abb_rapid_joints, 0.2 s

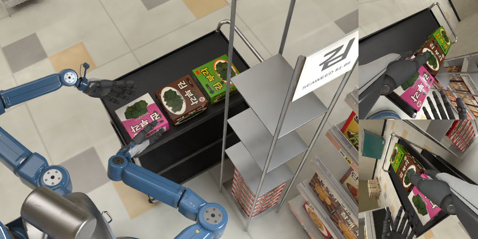R joints 78 -10 -96 114 -163 79 30, 463 449 1050, 24 97 -7, 67 -22 -71, 69, tips 98 125 123, 49 207 133, 8 223 138, -32 210 133, -70 176 116. L joints 80 119 -93 117 136 -43 50, 466 562 1037, 30 -91 -29, -65 -41 64, 68, tips 98 -125 123, 49 -207 132, 8 -221 142, -33 -210 132, -70 -176 116. Torso joints 342. Camera 308 -475 2728, 18 43 -88, 87 -49 -6
T_ROB_R: MoveAbsJ [78.3,-9.6,-96.1,113.9,-162.9,78.9,29.8], vmax, fine, tool0;
T_ROB_R: g_MoveTo 69.0;
T_ROB_R: Set_thumb [97.6,124.6,123.0];
T_ROB_R: Set_index [48.5,207.0,132.6];
T_ROB_R: Set_middle [7.9,222.8,138.3];
T_ROB_R: Set_ring [-32.2,209.9,132.8];
T_ROB_R: Set_little [-69.9,175.7,116.4];
T_ROB_L: MoveAbsJ [79.8,119.4,-93.0,117.4,136.3,-42.7,49.7], vmax, fine, tool0;
T_ROB_L: g_MoveTo 68.0;
T_ROB_L: Set_thumb [97.9,-124.8,122.7];
T_ROB_L: Set_index [49.0,-207.4,132.3];
T_ROB_L: Set_middle [7.7,-220.7,141.9];
T_ROB_L: Set_ring [-32.9,-210.4,131.9];
T_ROB_L: Set_little [-70.0,-175.6,115.7];
Set_torso [341.6];

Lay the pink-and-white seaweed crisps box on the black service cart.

T_ROB_R: MoveAbsJ [80.6,-10.4,-91.8,116.2,-159.4,82.3,28.5], vmax, fine, tool0;
T_ROB_R: g_MoveTo 69.5;
T_ROB_R: Set_thumb [97.9,124.5,122.9];
T_ROB_R: Set_index [48.7,207.6,131.7];
T_ROB_R: Set_middle [8.0,222.2,138.8];
T_ROB_R: Set_ring [-32.3,210.1,132.6];
T_ROB_R: Set_little [-69.8,176.0,116.2];
T_ROB_L: MoveAbsJ [79.5,121.8,-87.1,118.2,137.0,-47.4,52.7], vmax, fine, tool0;
T_ROB_L: g_MoveTo 68.6;
T_ROB_L: Set_thumb [97.9,-124.8,122.6];
T_ROB_L: Set_index [49.0,-206.9,133.1];
T_ROB_L: Set_middle [8.0,-222.8,139.4];
T_ROB_L: Set_ring [-32.3,-209.9,132.1];
T_ROB_L: Set_little [-69.9,-175.7,115.6];
